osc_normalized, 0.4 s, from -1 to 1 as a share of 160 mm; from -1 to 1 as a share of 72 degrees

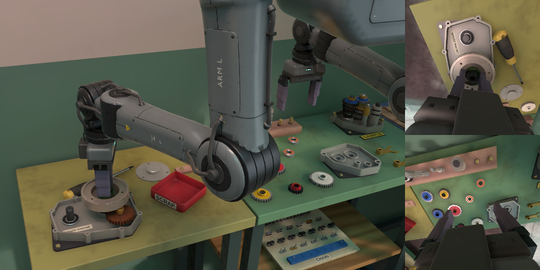R 428 -221 156, 0 0 -100, 0 -100 0, 94. L 319 350 88, 0 0 -100, 94 -35 0, 32. Base. Camera -480 511 682, 78 -38 -50, -41 -91 5

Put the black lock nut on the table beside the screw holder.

[0.000, 0.000, 0.000, 0.000, 0.000, 0.000, -1.00, -0.001, -0.001, -0.004, 0.001, 0.000, -0.053, 0.96, 0.000, 0.000, 0.000]
